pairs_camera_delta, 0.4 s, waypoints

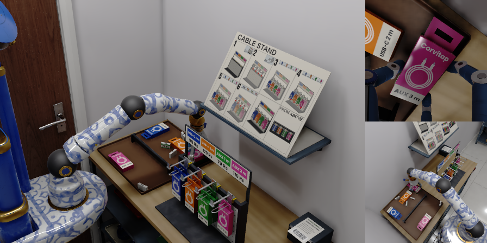R 64 158 2062, 1 84 54, 61 42 -67, 74, tips 0 -48 147, 37 23 146, -37 23 146. Base. Camera 1290, 0 -84 -54

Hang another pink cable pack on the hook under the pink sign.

position x=+0 y=-22 z=-14 grip=-26 thumb thumb_x=+0 thumb_y=+17 thumb_z=-3 index index_x=-11 index_y=-10 index_z=-2 middle middle_x=+11 middle_y=-10 middle_z=-2
